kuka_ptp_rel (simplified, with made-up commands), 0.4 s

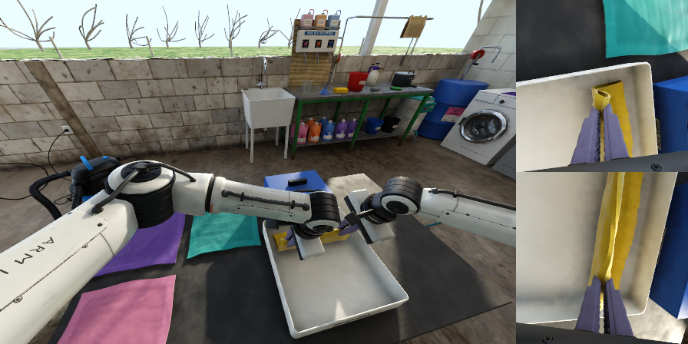R joints 72 63 -86 112 65 -67 -49, 492 -277 78, 32 7 -94, 92 20 33, 6. L joints 85 -9 -102 81 68 -83 16, 453 -100 77, 32 7 -94, 92 20 33, 6. Torso joints 392. Base. Head 0 37. Camera 157 0 574, 80 0 -61, 0 -100 0

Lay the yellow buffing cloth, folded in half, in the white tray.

R: PTP_REL {A1 -3.22, A2 3.10, A3 -1.17, A4 3.66, A5 -4.40, A6 3.60, A7 2.50}
R: GRIP(7.3)
L: PTP_REL {A1 -1.98, A2 -0.97, A3 -1.98, A4 2.09, A5 -2.82, A6 0.33, A7 4.18}
L: GRIP(7.5)
